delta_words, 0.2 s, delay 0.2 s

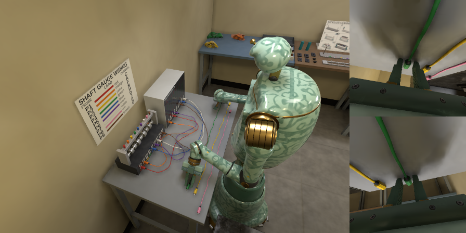R 335 998 1216, 25 76 59, -91 -1 40, 23. L 28 999 512, -25 76 -60, 92 -1 -39, 23. Base. Camera 1014, -3 68 73, 100 5 0

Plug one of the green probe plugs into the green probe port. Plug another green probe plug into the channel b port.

R down 1 tipaway 0 close 23 L down 1 tipaway 0 close 23 B500500500
